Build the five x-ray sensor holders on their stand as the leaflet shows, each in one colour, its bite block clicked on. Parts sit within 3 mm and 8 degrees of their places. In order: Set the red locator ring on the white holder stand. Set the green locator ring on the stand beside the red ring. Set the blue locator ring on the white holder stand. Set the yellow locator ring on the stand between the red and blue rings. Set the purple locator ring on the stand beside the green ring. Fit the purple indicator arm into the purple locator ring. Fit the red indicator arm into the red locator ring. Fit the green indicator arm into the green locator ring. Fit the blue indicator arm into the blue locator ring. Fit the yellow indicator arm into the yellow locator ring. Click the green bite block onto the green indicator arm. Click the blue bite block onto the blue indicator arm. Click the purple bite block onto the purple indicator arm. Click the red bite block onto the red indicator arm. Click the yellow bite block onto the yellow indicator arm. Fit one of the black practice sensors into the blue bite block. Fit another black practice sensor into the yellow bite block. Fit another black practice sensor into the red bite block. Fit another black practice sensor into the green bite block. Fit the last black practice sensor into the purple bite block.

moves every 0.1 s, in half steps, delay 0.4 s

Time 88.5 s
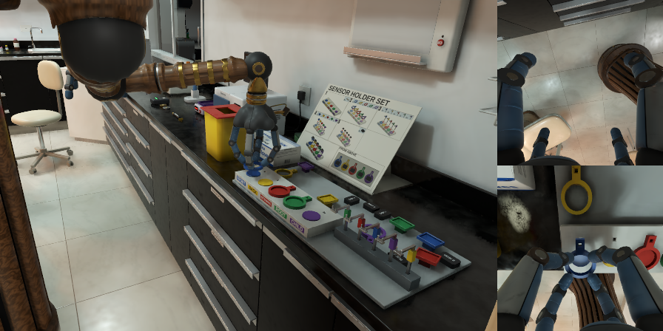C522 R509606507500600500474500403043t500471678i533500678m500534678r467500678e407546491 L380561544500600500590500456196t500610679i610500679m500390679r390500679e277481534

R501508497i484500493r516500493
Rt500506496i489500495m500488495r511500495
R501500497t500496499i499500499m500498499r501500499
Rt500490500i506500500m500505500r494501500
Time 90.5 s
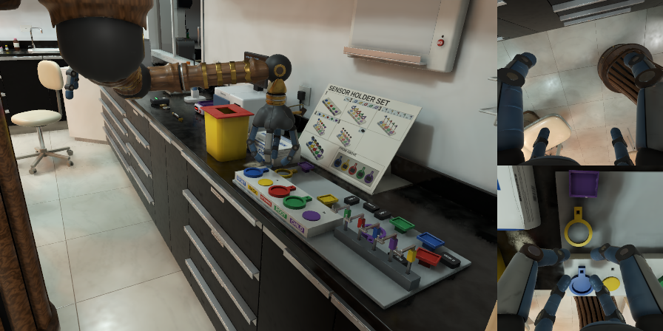C522 R529607520500600499474499403058t500462679i539500679m500539679r461500679e426544497 L380561544500600500590500456196t500610679i610500679m500390679r390500679e277481534

R508498503
R504498498
hold
hold
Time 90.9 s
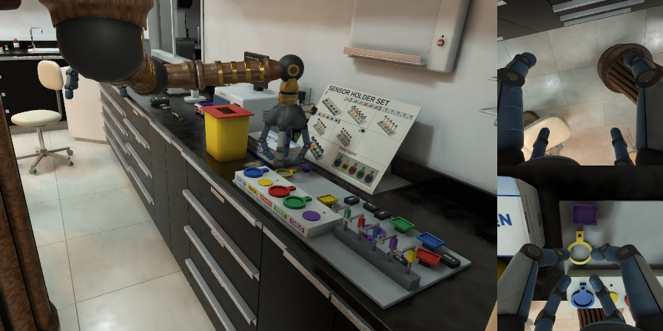C522 R534607524500600499474499403058t500462679i539500679m500539679r461500679e433542499 L380561544500600500590500456196t500610679i610500679m500390679r390500679e277481533

R501508497
R501520497
R501532497
R501538497
R501534497
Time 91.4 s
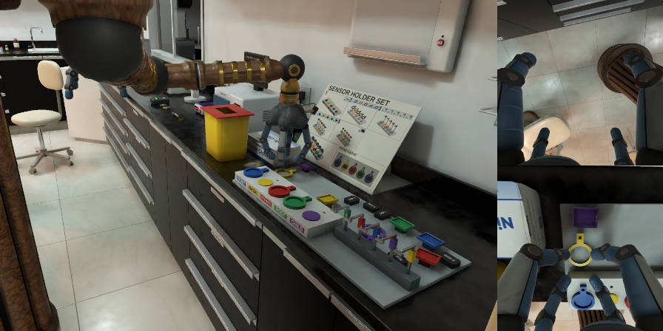C522 R535608524500600500474500403058t500462679i539500679m500539679r461500679e434543499 L380561544500600500590500456196t500610679i610500679m500390679r390500679e277481534

R501524497
R500516496
R498510496t500502500i497500500m500497500r503500500
R499504498t500504500i495500500m500495500r505500500
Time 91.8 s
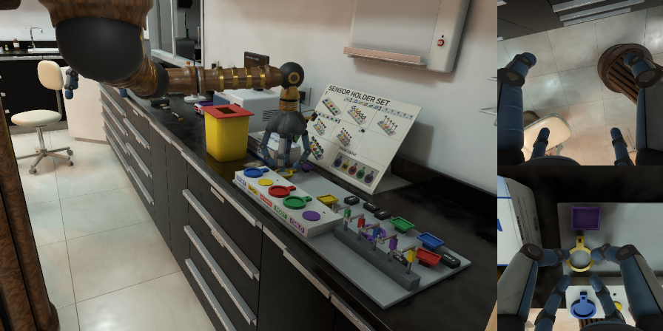C522 R535615524500600500474500403058t500462679i539500679m500539679r461500679e434546498 L380561544500600500590500456196t500610679i610500679m500390679r390500679e277481534

R501502497t500504500i495500500m500495500
Rt500505500i498500500m500494500r505500500
Rt500502499i496500498m500496498r503500498
Rt500504498i492500497m500492497r508500497
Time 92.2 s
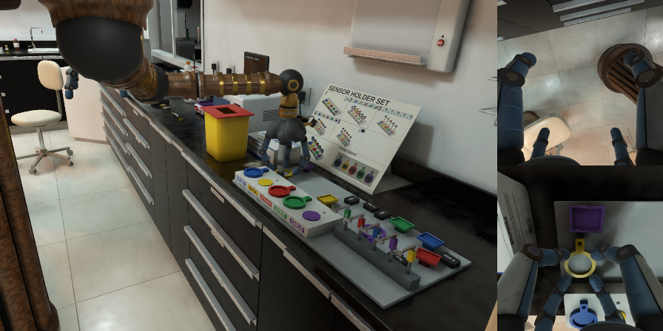C522 R535618524500600500474500403056t500462679i538500679m500538679r462500679e434547497 L380561544500600500590500456196t500610679i610500679m500390679r390500679e277481534

Ri492500497m500492496
Rt500505498i491500497m500491497r508500497
Rt500504499i490500497m500491497r509500497
Rt500504498i489500496m500490496r510500496
Rt500505498i488500495m500489495r512500495
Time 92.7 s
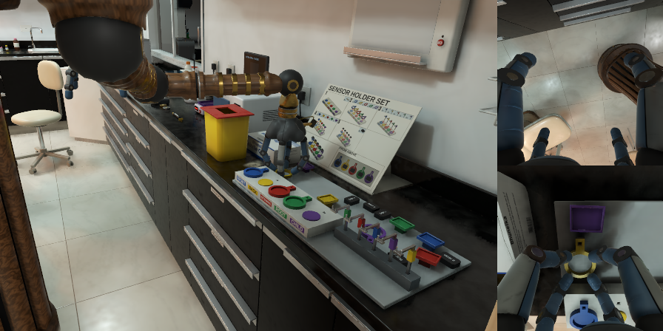C522 R535618524500600500474500403044t500468677i534500678m500532678r467500678e434547497 L380561544500600500590500456196t500610679i610500679m500390679r390500679e277481534

R502500499t500506498i487500495m500488495r513500495
R502496499t500507497i486500494m500487494r514500494
R501490497i485500494m500486494r515500494
R499480494t500509496i483501493m500485493r516501493
R495464489m500484493r517501493
R491452480i482501492e493488503
R482452460
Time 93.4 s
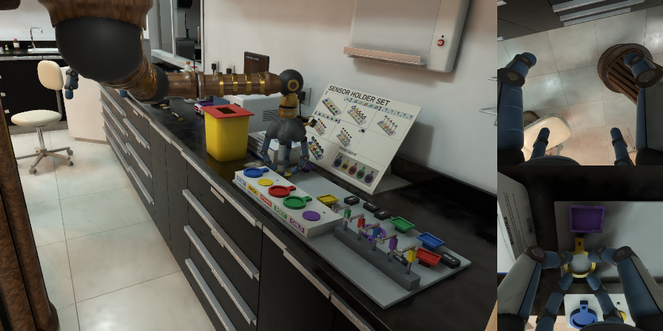C522 R535617524500600500474500403043t500469678i533499678m500532678r467499678e434547497 L380561544500600500590500456196t500610679i610500679m500390679r390500679e277481534

R471460441
R465470426
R461478417
R461486417
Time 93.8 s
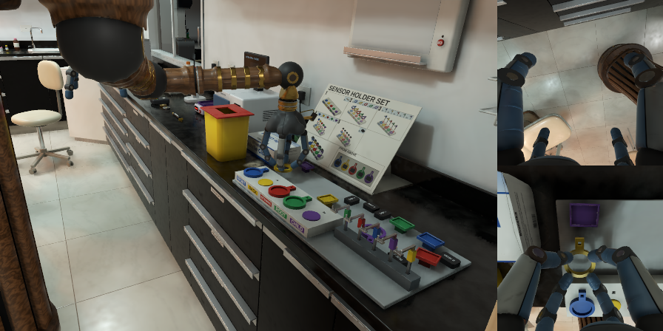C522 R533608519501600500474501403043t500469678i533499679m500531678r467499678e430544498 L380561544500600500590500456196t500610679i610500679m500390679r390500679e277481533

R463492422e463480497
R469500435e469476499
R476506451e480494496
R487510466e489504496
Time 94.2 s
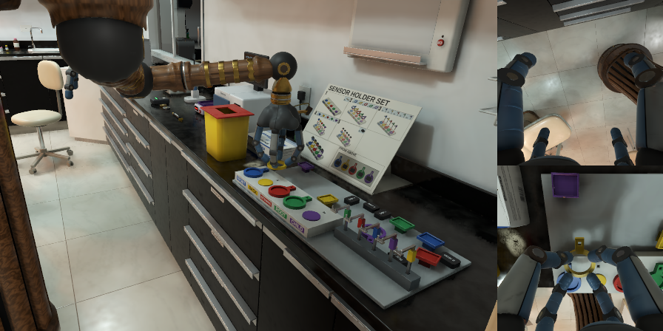C522 R524603503501600501474501403043t500469678i533499679m500531678r467499678e420545496 L380561544500600500590500456196t500610679i610500679m500390679r390500679e277481534

R494508481e497504497
R498504490
hold
R500500496
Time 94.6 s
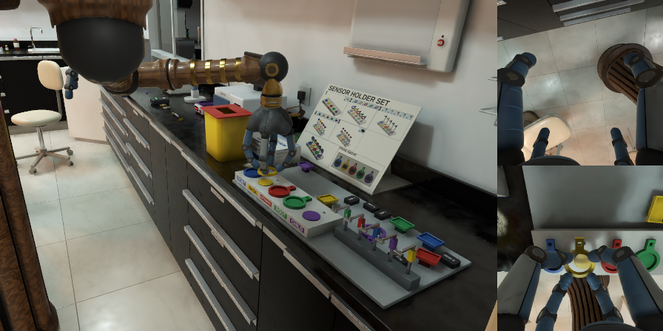C522 R519604492501600501474501403043t500469678i533499679m500531678r467499678e415542495 L380561544500600500590500456196t500610679i610500679m500390679r390500679e277481534

hold
R501500497
R501510497
R501520497
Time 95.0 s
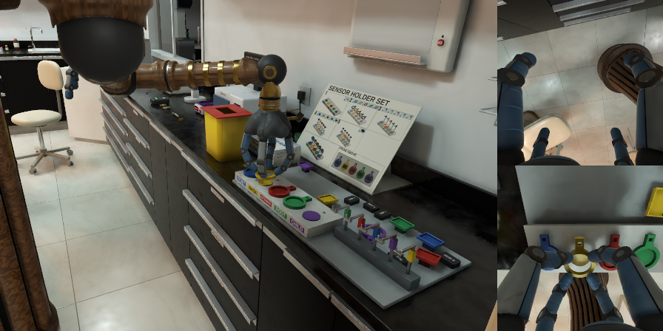C522 R518605491501600500474500403043t500469678i533499679m500531678r467499678e414542495 L380561544500600500590500456196t500610679i610500679m500390679r390500679e277481534

R501524497
R501522497
R501516497
R501508497i483501492
Rt500505498i488501495m500490495r512501495
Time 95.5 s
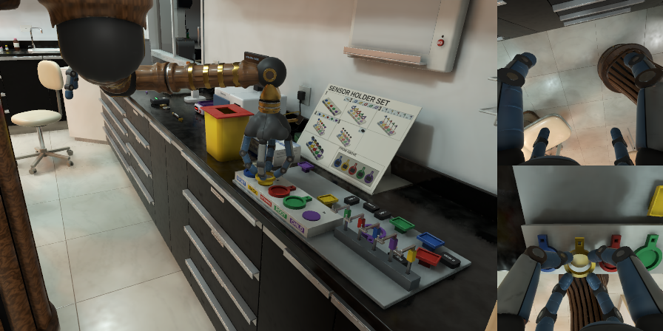C522 R518608491500600500474500403043t500469678i533499679m500531678r467499678e414544494 L380561544500600500590500456196t500610679i610500679m500390679r390500679e277481534

R501500497t500497500i498501498m500500498r501501498
Rt500492501i505501500m500507500r494501500
R501498497t500491501i507501500m500509500r493501500
Ri508501501m500508502r492500501
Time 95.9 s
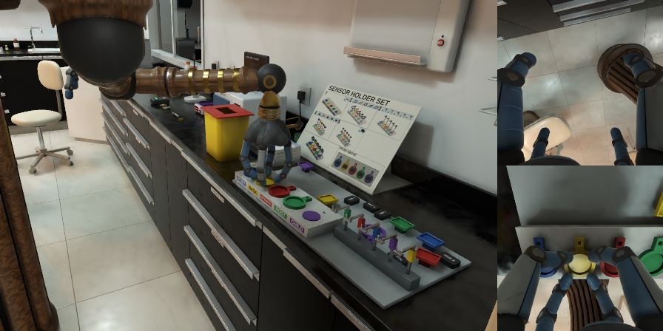C522 R518611491500600500474500403043t500469678i533499679m500531678r467499678e414545494 L380561544500600500590500456196t500610679i610500679m500390679r390500679e277481534

Rt500498501i504500501m500504501r496500501
R501498497i499500500m500501500r500500501
R501488497t500504498i494500498m500495498r506500498
R504476494t500501500i499500500m500499500r502500500
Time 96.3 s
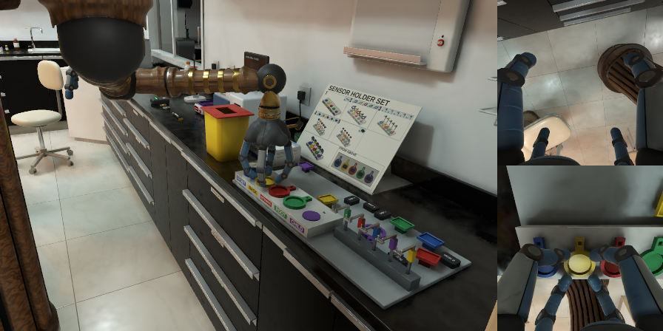C522 R518611491500600500474500403060t500460679i540500679m500539679r460500678e414545494 L380561544500600500590500456196t500610679i610500679m500390679r390500679e277481534

R517472484500506500500
R533476472500514500500t500499501r498500501
R550484460500522500500
R563492450500530500500
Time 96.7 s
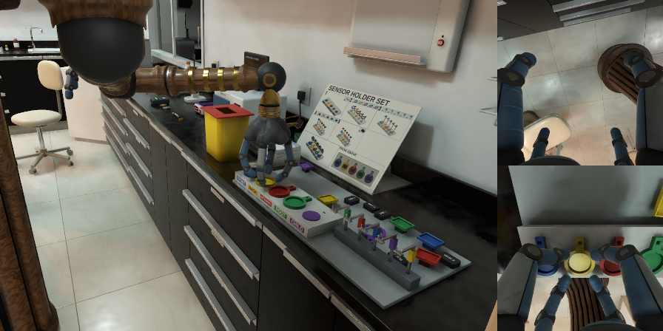C522 R519607490501600500474500404056t500462678i537500678m500538678r463500678e414544494 L380561544500600500590500456196t500610679i610500679m500390679r390500679e277481534

R564496447500534500500e570498515
R559500450500534500500e568500511
R554502454500534500500e565498508
R551502457502534499500e562498505
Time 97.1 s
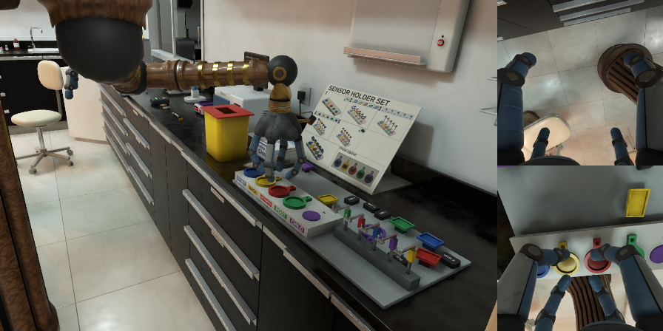C522 R530604481501600500456500410058t500461679i539500679m500539679r462500679e426541498 L380561544500600500590500456196t500610679i610500679m500390679r390500679e277481534

R549502458502534499500
R549502458500536500500
R549504458500536500500
R549504458499534498500
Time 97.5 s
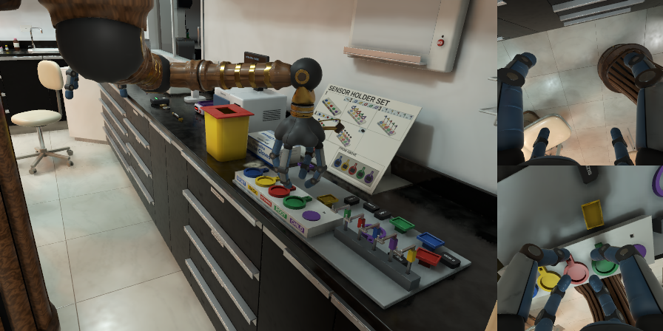C522 R541604473500600500436500423058t500461679i539500679m500539679r462500679e441540500 L380561544500600500590500456196t500610679i610500679m500390679r390500679e277481533

R549502458499534498500
R551502457500534500500
R552504455500534500500
R556504453499534498500
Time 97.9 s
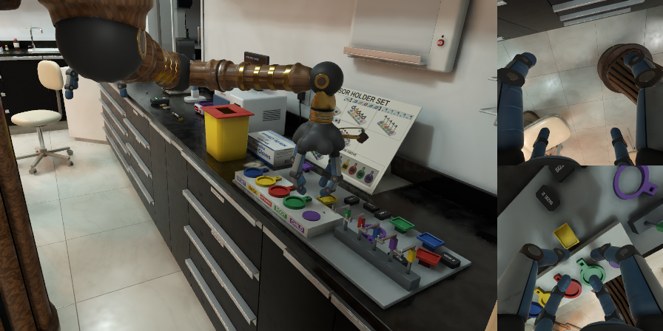C522 R553605463500600500416500446058t500461679i539500679m500539679r462500679e455539500 L380561544500600500590500456196t500610679i610500679m500390679r390500679e277481533

R561504451499534498500e570502484
R563504450502532499500e572504481
R554504454502526499500
R542502462499518498500
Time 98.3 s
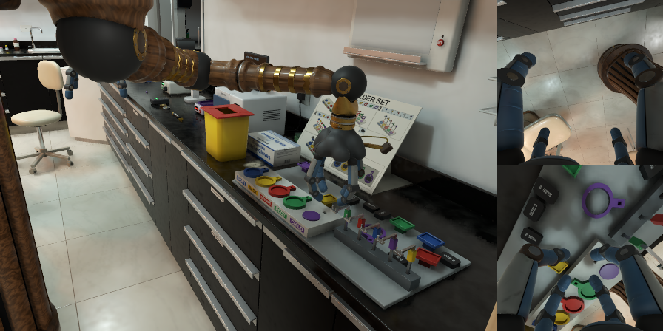C522 R563606455500600500406500467058t500461679i539500679m500539679r462500679e470537498 L380561544500600500590500456196t500610679i610500679m500390679r390500679e276481533

R530502474499510498500
R517500484499506498500
hold
R501498497
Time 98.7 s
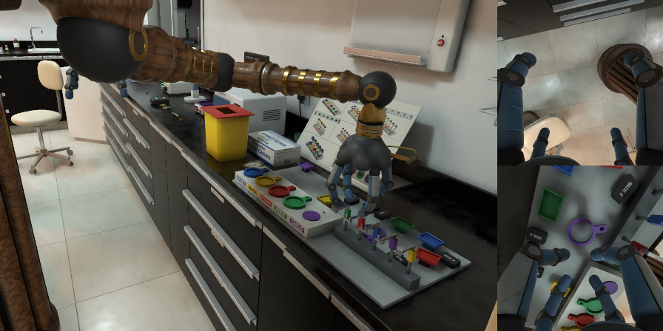C522 R576607444500600500401500488058t500461679i539500679m500539679r462500679e484537494 L380561543500600500590500456196t500610679i610500679m500390679r390500679e276481533

hold
hold
hold
hold
hold
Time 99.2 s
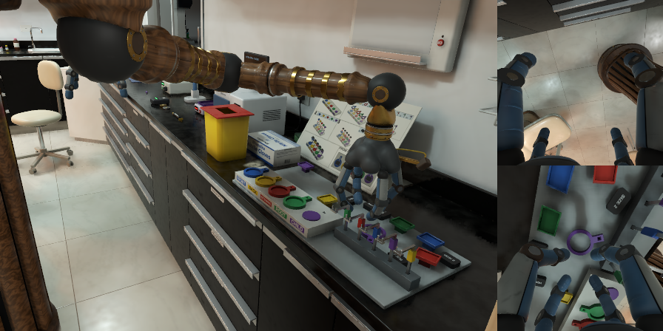C522 R578607443500600500401500490058t500461679i539500679m500539679r462500679e487537493 L380561544500600500590500456196t500610679i610500679m500390679r390500679e277481533

R497500499
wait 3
R504494494
R509492490
R517506484
R523524479
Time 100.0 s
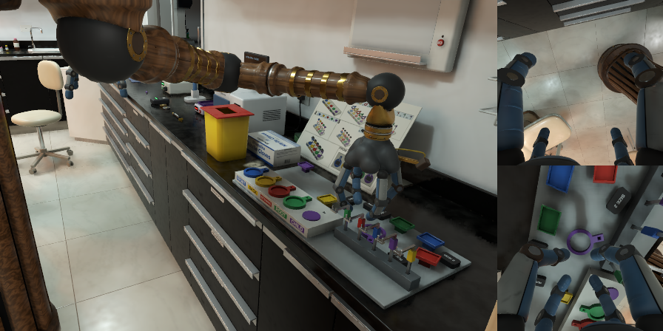C522 R577607443500600500401500490058t500461679i539500679m500539679r462500679e486537493 L380561544500600500590500456196t500610679i610500679m500390679r390500679e277481533

R523532479
R520528482
R512524488502500499500
R503522497
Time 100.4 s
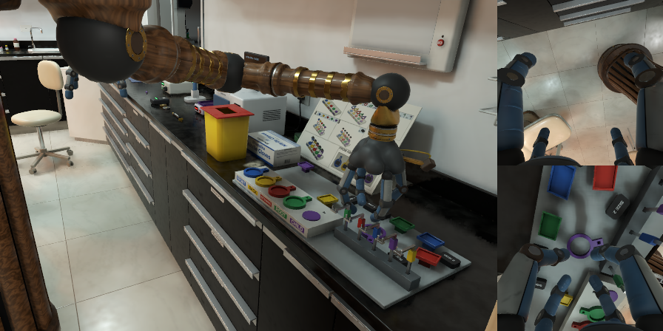C522 R581610440500600500401500489058t500461679i539500679m500539679r462500679e490538491 L380561544500600500590500456196t500610679i610500679m500390679r390500679e277481533

R499520498
R499518498
R499512498
R499506498t500503500i497500500m500498500r503500500
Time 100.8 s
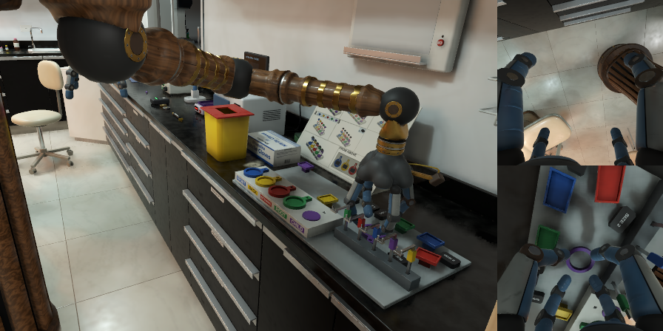C522 R584616439500600500401500489058t500461679i539500679m500539679r462500679e494540489 L380561543500600500590500456196t500610679i610500679m500390679r390500679e277481533

R499504498t500505500i495500500m500496500r505500500
Rt500505500m500495500
R499502498t500505500i495500500m500495500r505500500
Rt500502499i498500499m500499499r502500499
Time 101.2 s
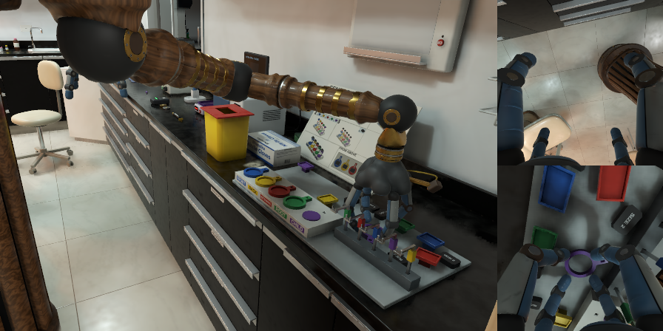C522 R583618439500600500401500490057t500462679i539500679m500538679r462500679e493542489 L380561544500600500590500456196t500610679i610500679m500390679r390500679e277481533

Rt500506498i491500497m500493497r508500497
Rt500505497i492500496
Rt500506498i491500497m500492498r508500497
Ri491500497m500493498r508500497
R501502497t500504498i490500496m500492497r509500496
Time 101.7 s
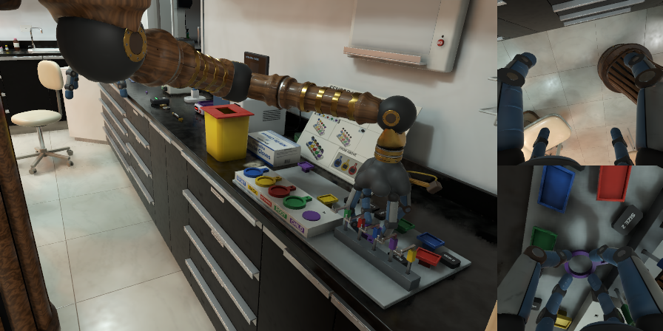C522 R583618438500600500401500489048t500467679i535500679m500534678r466500679e493542489 L380561544500600500590500456196t500610679i610500679m500390679r390500679e277481533

R501500497t500505498i489500496m500491496r510501496
R501496497i488500495m500490495r512501495
R499488498500504500500t500506497i487500494m501488495r513501494
R499474498500514500500t500507497i486500494r514501494
R497456499500540500500t500508496i485500493m501487494r515501493
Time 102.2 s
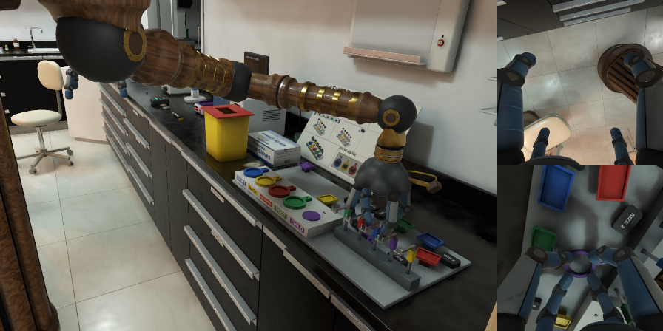C522 R583618438500600500401500489043t500470678i533500678m499532678r468499678e493542489 L380561544500600500590500456196t500610679i610500679m500390679r390500679e277481533

R495442498500566500500t500509496i483500493m501486494r516501493e499458512
R491442500500580500500i483500492m501485493e500460509
R487448499501586502500
R483454501501586502500
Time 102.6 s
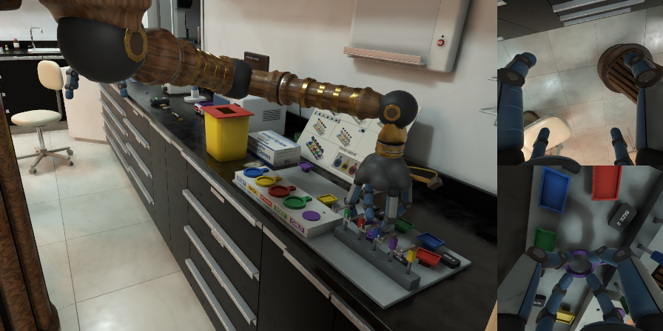C522 R583611439500600500401500512042t500470678i533500678m499532678r468499678e493538490 L380561544500600500590500456196t500610679i610500679m500390679r390500679e277481533

R479458503500586500500
R472466501500588500500
R469472503501588502500e475480513
R465478505501586502500
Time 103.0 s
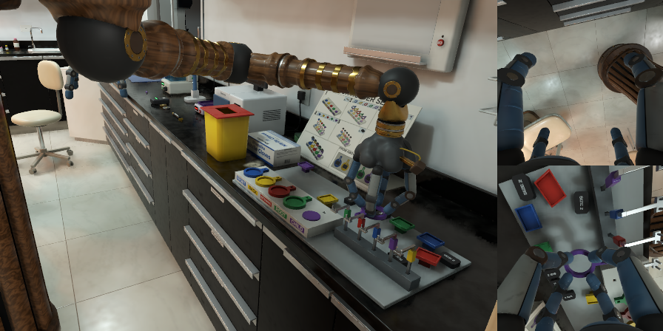C522 R580600439500600501429500570042t500470678i533500678m499532678r468499678e492528493 L380561544500600500590500456196t500610679i610500679m500390679r390500679e277481534

R464484503499586503500
R462488504499588503500
R462490504501588502500
R462492504500586500500
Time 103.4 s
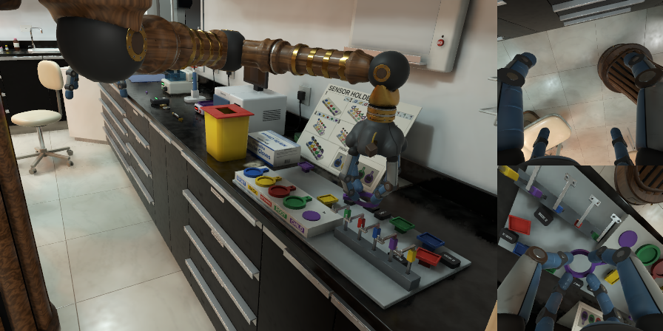C522 R574595440501600501480500598042t500470678i533500678m499532678r468499678e486522496 L380561544500600500590500456196t500610679i610500679m500390679r390500679e277481533

R461496502500586500500e464494512
R460500505501588502500e465498509
R458502504501588502500e463496510
R458506504501586502500e462494508
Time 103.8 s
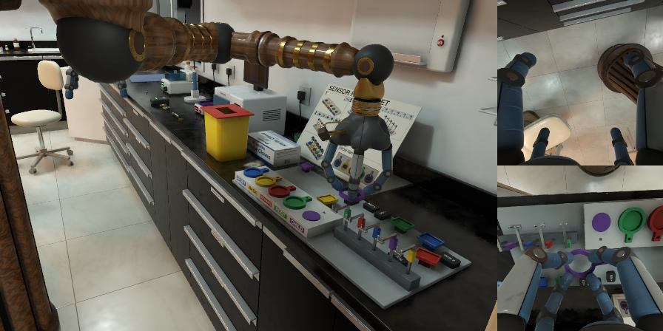C522 R565593441501600500546499589042t500470678i533500678m499532678r468499678e479518499 L380561544500600500590500456196t500610679i610500679m500390679r390500679e277481533

R458512504501586502500e464502507
R459516505501588502500
R458528504501586502500
R467534504500580500500
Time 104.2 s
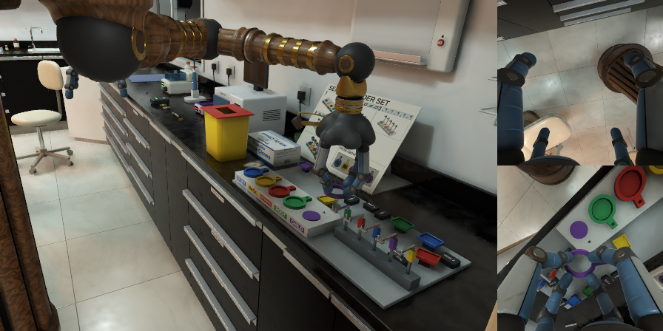C522 R556593443501600500592499540042t500470678i533500678m499532678r468499678e471517501 L380561544500600500590500456196t500610679i610500679m500390679r390500679e277481534

R474542501500570500500
R485536500501550502500
R495524498501528502500
R500510496500512500500
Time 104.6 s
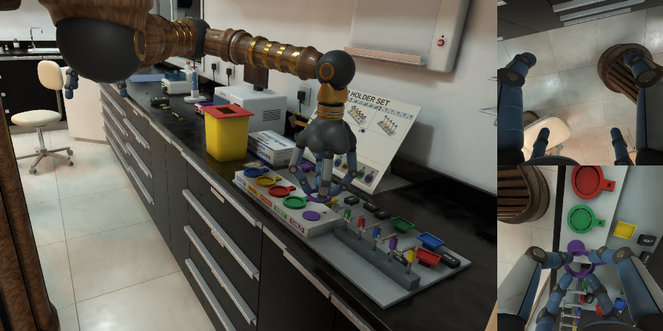C522 R547599444501600500597499476042t500470678i533500678m499532678r468499678e463517502 L380561544500600500590500456196t500610679i610500679m500390679r390500679e277481533

R501502497
hold
hold
R502510495500496500500
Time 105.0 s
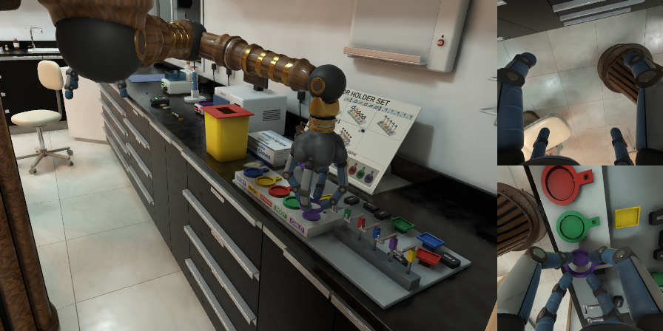C522 R545605444500600500587500451042t500470678i533500678m499532678r468499678e461518503 L380561544500600500590500456196t500610679i610500679m500390679r390500679e277481533

R502522495500494500500
R503526497e501524497
R501522497502496499500e499520498
R501516497e501516497
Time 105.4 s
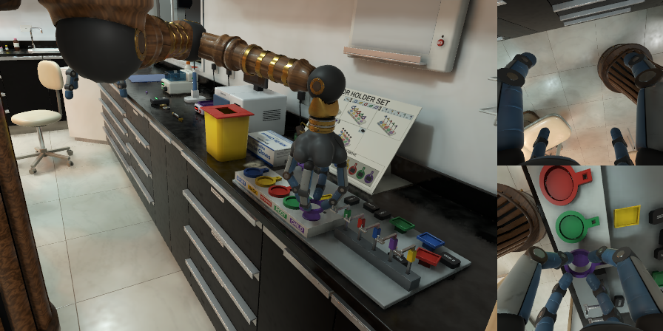C522 R545605444500600500588500453042t500470678i533500678m499532678r468499678e461518503 L380561544500600500590500456196t500610679i610500679m500390679r390500679e277481533

R501510497e500506500
R501502497500500500500t500505497i489500495m501491496r511501495e500500500
Rt500497499i499500498m501500499r501501498e496500502
R501498497t500491501i506500500m501507501r494501500
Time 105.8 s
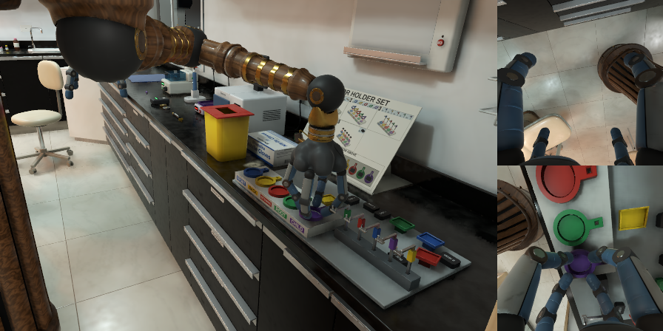C522 R545610444500600500589500455042t500470678i533500678m499532678r468499678e462523502 L380561544500600500590500456196t500610679i610500679m500390679r390500679e277481534

R501498497t500490502i507500501m501508501r492502501
Rt500493502m501508502r492501502
Rm501504501r496500501
Rm500501500r499500500
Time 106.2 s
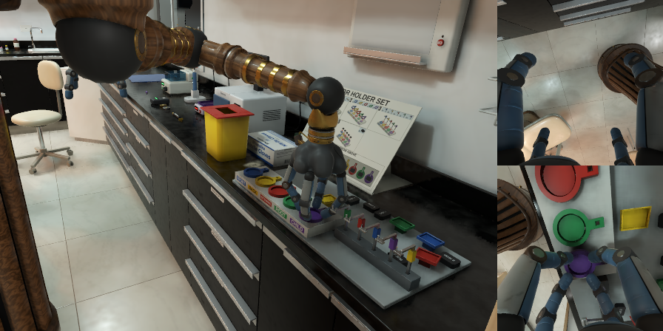C522 R545610444500600500589500455050t500465678i535500678m499534678r466499677e462522502 L380561544500600500590500456196t500610679i610500679m500390679r390500679e277481533

hold
R501494497t500506500i494500500m500494500r506500500
R501482497t500512500i488500500m500489500r511500500
R502466495t500512500i487500500m500489500r511500500
R503452492500498500500t500513500i487500500m500488500r512500500
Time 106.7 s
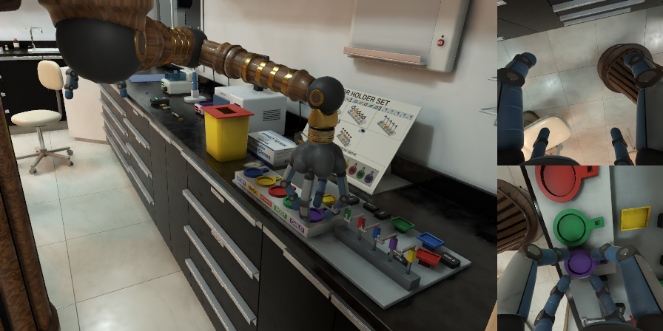C522 R545610444500600500589500455059t500460679i540500679m500539679r460500679e462522502 L380561544500600500590500456196t500610679i610500679m500390679r390500679e277481533

R512444482500496500500t500506500i494500500m500489500r511500500e516478497
R522442466500496500500t500506500i494500500m500495500r505500500
R534450450500494500500i495500500m500495500r505500500
R547462433502492499500t500505498i493500497m500496497r504500497
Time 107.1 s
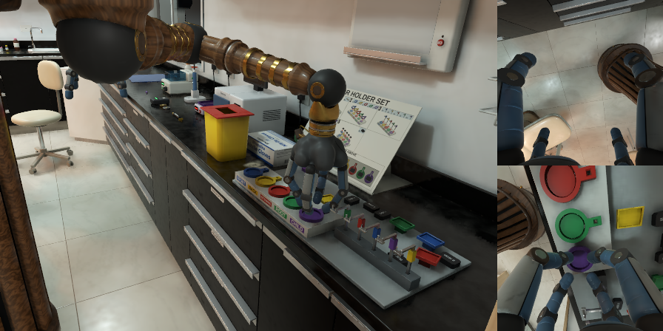C522 R546602443501600500590500456032t500475679i526500680m500527679r473500679e462518503 L380561544500600500590500456196t500610679i610500679m500390679r390500679e277481533

R553472422502490499500t500501500i498500499m500498500r503500500
R556480418501490497500m500499500
R556486418501490497500
R553490417499490498500
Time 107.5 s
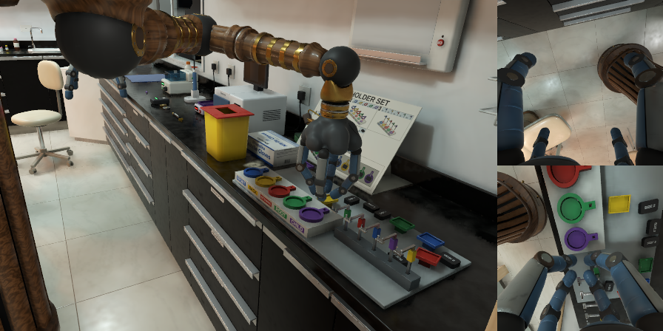C522 R553592434501600501592499460022t500479679i521500679m500521679r478500679e474513500 L380561544500600500590500456196t500610679i610500679m500390679r390500679e277480534

R554496419499490498500
R553500422501492497500e583510454
R544502432501494497500e567512459
R533506446499496498500e547514468
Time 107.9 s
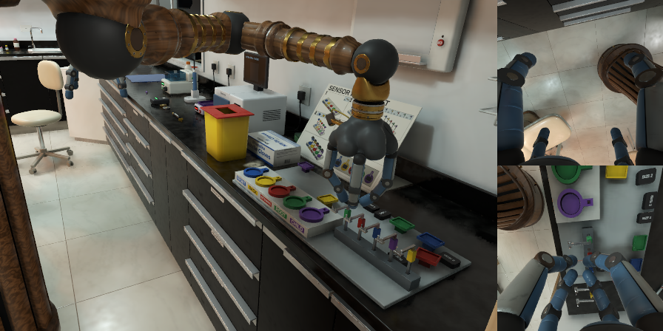C522 R565589416502600502595499468022t500479679i520500679m500520679r480500679e496511492 L380561544500600500590500456196t500610679i610500679m500390679r390500679e277480534

R523506463499498498500
R514506476
R505504487
R502500495
